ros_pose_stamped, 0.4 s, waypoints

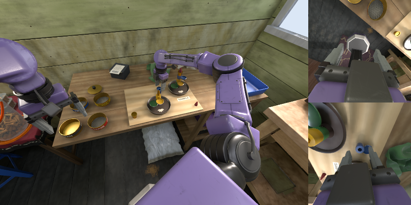R 569 -466 65, 0 0 -100, 99 -10 0, 54. L 472 38 267, 0 0 -100, 0 -100 0, 94. Camera 130 -50 604, 50 -42 -76, -63 -77 1
right_pose: {position: {x: 0.5688, y: -0.4660, z: 0.0655}, orientation: {x: -0.742, y: -0.670, z: -0.001, w: 0.001}}
right_gripper: {position: 0.0536}
left_pose: {position: {x: 0.4722, y: 0.0382, z: 0.2671}, orientation: {x: -1.000, y: 0.000, z: 0.000, w: 0.001}}
left_gripper: {position: 0.0940}

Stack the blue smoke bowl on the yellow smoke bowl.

right_pose: {position: {x: 0.5694, y: -0.4660, z: 0.0365}, orientation: {x: -0.745, y: -0.667, z: 0.000, w: 0.002}}
left_pose: {position: {x: 0.4722, y: 0.0382, z: 0.2669}, orientation: {x: -1.000, y: 0.000, z: 0.000, w: 0.000}}
